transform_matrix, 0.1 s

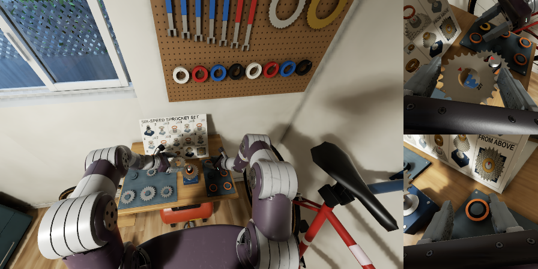R 546 -141 59, 58 57 -57, 70 -71 0, 57. L 512 52 145, 28 -77 -58, -94 -34 -1, 91. Base. Camera 23 -13 849, 69 -10 -71, -15 -99 0
right matrix: 0.407 0.702 0.584 0.546 0.404 -0.712 0.574 -0.141 0.819 0.002 -0.574 0.059; gripper: 0.057
left matrix: 0.184 -0.942 0.281 0.512 -0.546 -0.335 -0.768 0.052 0.817 -0.012 -0.576 0.145; gripper: 0.091
base: 0.000 0.000 0.000

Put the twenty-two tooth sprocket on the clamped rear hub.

right matrix: 0.408 0.696 0.590 0.555 0.406 -0.718 0.566 -0.144 0.818 0.009 -0.576 0.048
left matrix: 0.255 -0.890 0.377 0.498 -0.511 -0.455 -0.729 0.019 0.821 -0.007 -0.571 0.144; gripper: 0.085
